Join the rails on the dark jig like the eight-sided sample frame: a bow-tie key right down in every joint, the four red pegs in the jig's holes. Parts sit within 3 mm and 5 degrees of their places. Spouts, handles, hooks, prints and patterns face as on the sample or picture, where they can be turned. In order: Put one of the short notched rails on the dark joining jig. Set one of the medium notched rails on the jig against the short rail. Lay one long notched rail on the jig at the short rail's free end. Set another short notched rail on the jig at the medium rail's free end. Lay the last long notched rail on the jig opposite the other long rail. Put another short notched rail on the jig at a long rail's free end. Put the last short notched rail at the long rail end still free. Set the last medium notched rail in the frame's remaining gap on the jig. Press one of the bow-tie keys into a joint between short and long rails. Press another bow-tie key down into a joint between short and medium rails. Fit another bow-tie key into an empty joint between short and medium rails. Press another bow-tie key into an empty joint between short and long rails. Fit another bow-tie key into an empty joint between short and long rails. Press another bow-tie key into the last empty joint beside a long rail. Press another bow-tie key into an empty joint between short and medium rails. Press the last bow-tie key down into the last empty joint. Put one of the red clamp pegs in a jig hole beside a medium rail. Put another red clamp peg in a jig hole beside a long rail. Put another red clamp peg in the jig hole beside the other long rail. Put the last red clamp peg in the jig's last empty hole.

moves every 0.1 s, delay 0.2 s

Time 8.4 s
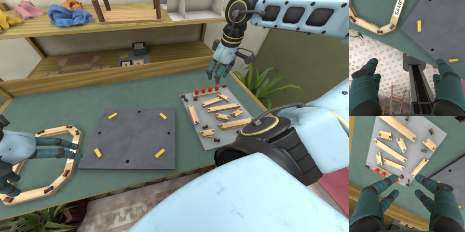C552 R548578360501599514434511425034t519475631i519525631m481525631r481475631e599522295 L418582271500600500578500563111t519566631i519434631m481434631r481566631e383539204 E461552

R530551492494482498500e514534496
R522549491494482499500e511532498
R514544490495482499500e508529500
R509538490495484499500e506524501
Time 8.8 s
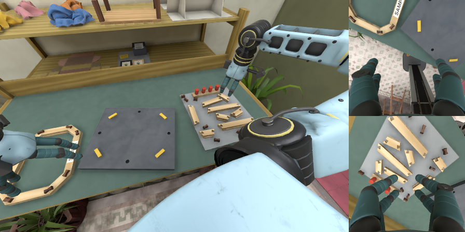C552 R561596359500600507451506413034t519475631i519525631m481525631r481475631e604534293 L418582271500600500578500563111t519566631i519434631m481434631r481566631e383539204 E461552

R505531491496486499500e504518501
R503523492497489500500e502515502
R502515494498493500500e502510500
hold
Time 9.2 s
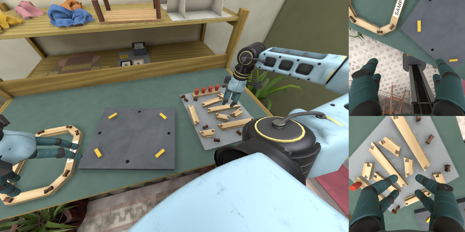C552 R564609357500600501468501405034t519475631i519525631m481525631r481475631e606541293 L418582271500600500578500563111t519566631i519434631m481434631r481566631e383539204 E461552

hold
hold
hold
hold
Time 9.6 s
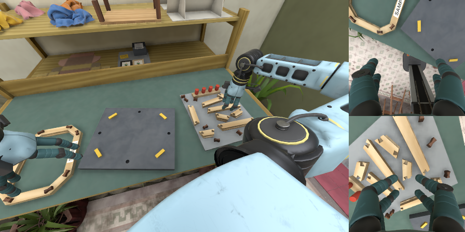C552 R565612356500600500472500404034t519475631i519525631m481525631r481475631e606542293 L418582271500600500578500563111t519566631i519434631m481434631r481566631e383539204 E461552

hold
R499499498
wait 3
R499522499
R499542499
R500546499501500500500
